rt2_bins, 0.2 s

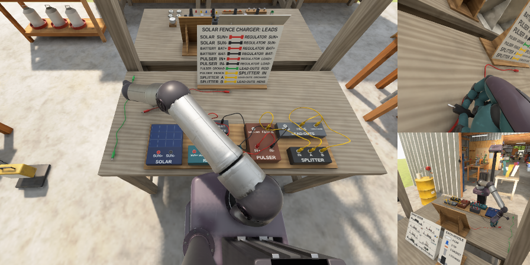R 606 390 874, 0 0 -100, 74 -68 0, 0, tips 17 35 106, 19 54 109, 6 44 67, -10 40 59, -21 40 54. Base. Head 0 62. Camera 7 156 1642, 47 0 -88, 0 -100 0

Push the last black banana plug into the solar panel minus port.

0 128 128 136 128 128 128 255 128 128 128 129 128 127 128 128 126 128 129 127 128 128 127 128 128 128 128 128
